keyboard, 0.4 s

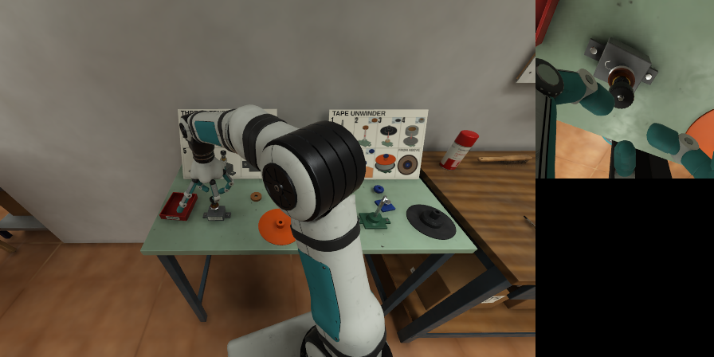R -185 522 515, 0 100 0, 89 0 -45, 36, tips 0 -26 133, 113 -37 129, 15 21 133, -15 21 133, -113 -37 129. Base. Head -17 41. Camera 645, 0 66 75, 100 0 0

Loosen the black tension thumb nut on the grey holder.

> a3 f10
